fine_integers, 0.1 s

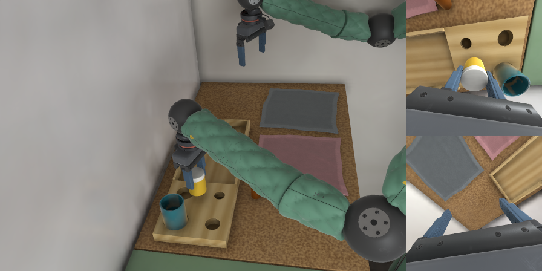R 830 114 243, 0 0 -100, 0 100 0, 110. L 695 596 108, -1 0 -100, -14 99 0, 50. Base. Camera 81 1180 875, 56 -58 -59, -76 -64 -10
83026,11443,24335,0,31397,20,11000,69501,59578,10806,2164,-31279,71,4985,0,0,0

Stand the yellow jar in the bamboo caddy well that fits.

83049,11447,24314,2,31399,9,11000,73354,60173,10058,3310,-31277,-26,4390,3,1,0
